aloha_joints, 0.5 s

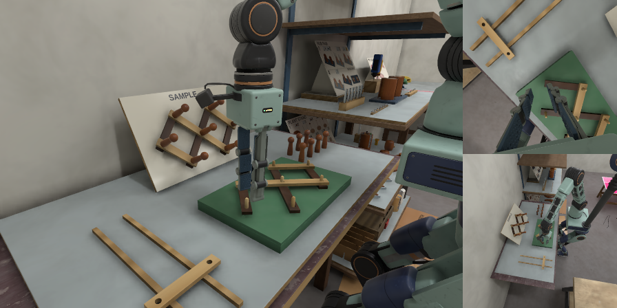R joints -41 28 12 114 -9 39 -8, 303 342 835, 0 -1 -100, 92 -39 0, 37. Torso joints 290. Base. Camera 25 705 1073, 63 -69 -36, -74 -67 0
[-0.722, 0.487, 0.211, 1.997, -0.158, 0.679, -0.141, 0.27, 0.290, 0.000, 0.000, 0.000]

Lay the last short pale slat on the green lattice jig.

[-0.875, 0.704, 0.250, 1.663, -0.219, 0.799, -0.224, 0.27, 0.290, 0.000, 0.000, 0.000]
